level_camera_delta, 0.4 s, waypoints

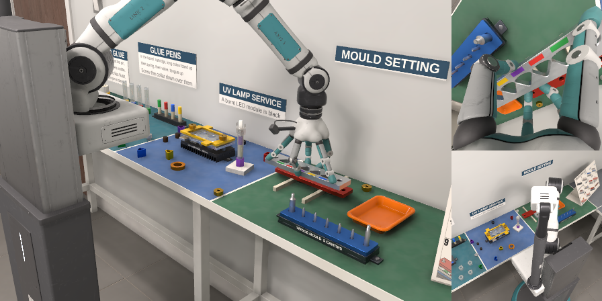R 230 519 1171, 1 100 0, 72 0 69, 53, tips 0 -36 146, 107 -35 135, 17 29 146, -17 29 145, -109 -36 133. Base. Camera 633, 0 37 93, 100 -1 0

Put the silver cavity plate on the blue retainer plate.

R529502340500501500485t500533482i504499496m493473488r507473488l499500499 B500500500
